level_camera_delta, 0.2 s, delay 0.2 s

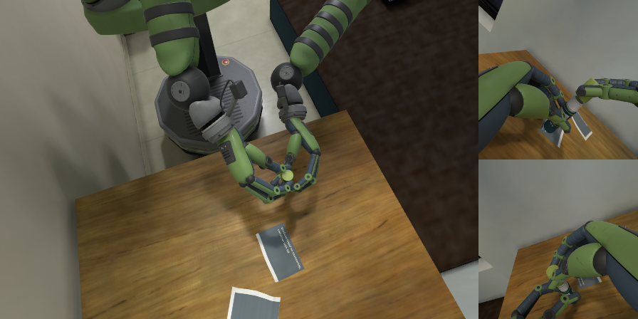R 45 501 163, 76 65 -5, -7 1 -100, 20, tips 14 27 147, 23 61 144, 7 61 144. L 43 573 166, -49 34 -80, -85 0 52, 20, tips 16 -26 147, 24 -61 144, 6 -61 144. Camera 720, -9 93 37, 100 10 0

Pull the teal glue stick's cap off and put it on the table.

R501474499500500500485t503525498i497480492m500488495 L500500500500500500485t502469496i496521492m500512496
